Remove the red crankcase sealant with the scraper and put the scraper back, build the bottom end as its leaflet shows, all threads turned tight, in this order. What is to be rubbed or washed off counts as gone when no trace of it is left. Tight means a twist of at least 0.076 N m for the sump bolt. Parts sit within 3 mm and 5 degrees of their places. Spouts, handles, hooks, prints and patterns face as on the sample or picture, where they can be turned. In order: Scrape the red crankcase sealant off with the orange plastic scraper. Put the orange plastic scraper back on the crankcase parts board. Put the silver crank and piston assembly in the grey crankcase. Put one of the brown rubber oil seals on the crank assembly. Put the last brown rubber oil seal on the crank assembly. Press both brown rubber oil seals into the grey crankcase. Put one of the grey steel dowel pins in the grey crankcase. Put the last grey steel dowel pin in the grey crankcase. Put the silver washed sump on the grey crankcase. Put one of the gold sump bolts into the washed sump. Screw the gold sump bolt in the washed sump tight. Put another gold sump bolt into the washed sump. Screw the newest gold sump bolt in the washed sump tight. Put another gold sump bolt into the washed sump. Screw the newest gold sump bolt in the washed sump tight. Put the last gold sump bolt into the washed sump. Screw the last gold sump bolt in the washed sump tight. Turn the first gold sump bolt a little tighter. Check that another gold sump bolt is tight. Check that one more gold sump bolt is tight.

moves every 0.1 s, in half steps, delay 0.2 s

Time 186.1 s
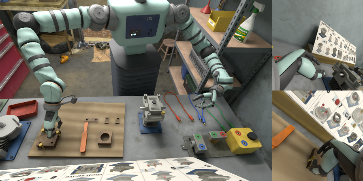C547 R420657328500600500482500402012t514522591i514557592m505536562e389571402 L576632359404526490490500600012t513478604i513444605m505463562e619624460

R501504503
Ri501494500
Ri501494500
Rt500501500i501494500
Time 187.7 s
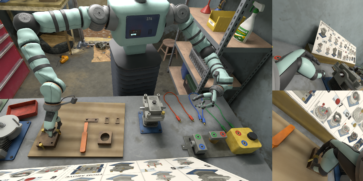C547 R420654328500600500482500402002t515527590i516547592m506536555e388569403 L576632359404526490490500600012t513478604i513444605m505463562e619624460

R521432503500474500500
R536428506500462500500
R555426508500454500500
R572428511500450500500
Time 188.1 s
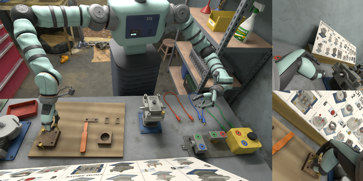C547 R423642328500600500496500400003t515527590i516547592m506537553e387562407 L576632359404526490490500600012t513478604i513444605m505463562e619624460

R587434512501448498500
R597440511501448498500
R605450513500448500500
R610456513500448500500e526504457
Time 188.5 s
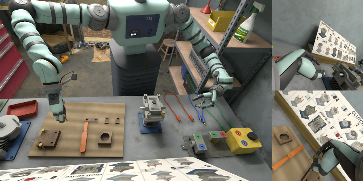C547 R442626330500600500538500408003t515527590i516547592m506537553e388560406 L576632359404526490490500600012t513478604i513444605m505463562e619624460

R611462514501448498500
R611466514501448498500
R611472514500448500500
R613474515500448500500
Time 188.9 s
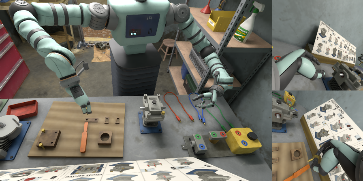C547 R463618333500600500568500426003t515527590i516547592m506537553e395561396 L576632359404526491490500600012t513478604i513444605m505463562e619623460

R613478515501450498500
R613484515499450497500
R613490515498448499500
R610494516500448500500e590522445
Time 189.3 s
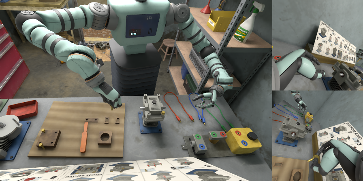C547 R492614336500600500593500463003t515527590i516547592m506537553e409566383 L576632359404526490490500600012t513478604i513444605m505463562e619623460

R602504514501450498500e593524453
R589514513499454497500
R565522511498464499500
R539528508498474499500
